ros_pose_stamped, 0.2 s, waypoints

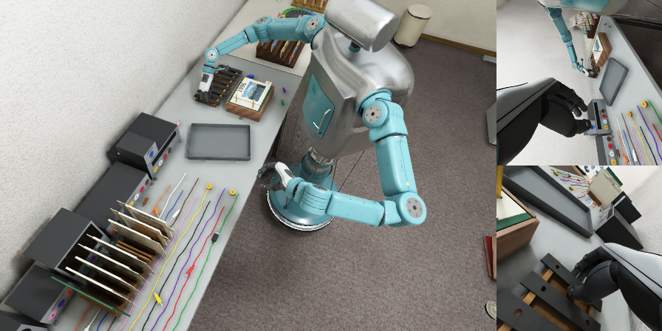R 508 -412 25, 0 0 -100, 65 76 0, 18, tips 16 31 124, 24 63 125, 6 63 125. L 470 290 304, 61 -32 -73, 25 95 -20, 15, tips 15 -32 124, 24 -62 126, 7 -62 126. Base. Camera 698 720 1110, -21 -52 -83, -95 30 5
right_pose: {position: {x: 0.5079, y: -0.4118, z: 0.0250}, orientation: {x: -0.346, y: -0.938, z: 0.000, w: 0.001}}
right_gripper: {position: 0.0175}
right_thumb: {thumb_x: 0.0155, thumb_y: 0.0306, thumb_z: 0.1243}
right_index: {index_x: 0.0237, index_y: 0.0633, index_z: 0.1253}
right_middle: {middle_x: 0.0064, middle_y: 0.0630, middle_z: 0.1252}
left_pose: {position: {x: 0.4696, y: 0.2898, z: 0.3039}, orientation: {x: 0.085, y: 0.926, z: -0.141, w: 0.341}}
left_gripper: {position: 0.0152}
left_thumb: {thumb_x: 0.0153, thumb_y: -0.0321, thumb_z: 0.1244}
left_index: {index_x: 0.0236, index_y: -0.0623, index_z: 0.1257}
left_middle: {middle_x: 0.0067, middle_y: -0.0623, middle_z: 0.1256}
base: {forward: 0.0000, left: 0.0000, turn_left: 0.000}

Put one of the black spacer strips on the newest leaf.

right_pose: {position: {x: 0.5075, y: -0.4121, z: 0.0275}, orientation: {x: -0.346, y: -0.938, z: 0.000, w: 0.001}}
right_gripper: {position: 0.0028}
right_thumb: {thumb_x: 0.0164, thumb_y: 0.0412, thumb_z: 0.1214}
right_index: {index_x: 0.0234, index_y: 0.0576, index_z: 0.1235}
right_middle: {middle_x: 0.0057, middle_y: 0.0571, middle_z: 0.1232}
left_pose: {position: {x: 0.4694, y: 0.2895, z: 0.3041}, orientation: {x: 0.085, y: 0.926, z: -0.141, w: 0.340}}
left_thumb: {thumb_x: 0.0154, thumb_y: -0.0321, thumb_z: 0.1244}
left_index: {index_x: 0.0244, index_y: -0.0622, index_z: 0.1253}
left_middle: {middle_x: 0.0067, middle_y: -0.0620, middle_z: 0.1259}
